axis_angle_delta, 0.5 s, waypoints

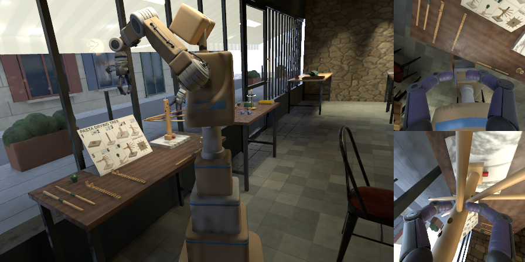R 370 -568 225, 53 16 -84, -73 60 -34, 23, tips 0 -20 130, 0 19 130. L 405 48 458, 0 0 -100, 0 -100 0, 22, tips 0 20 130, 0 -19 130. Base. Camera -133 1147 582, 17 -94 -28, -98 -16 -8

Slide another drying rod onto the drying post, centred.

right position: -1.5 -1.1 1.7; gripper: 2.3; thumb: 0.0 0.0 0.0; index: 0.0 0.0 0.1
left gripper: 2.2; thumb: 0.0 0.0 -0.1; index: 0.0 0.0 0.0
base: 0.0 0.0 -0.1
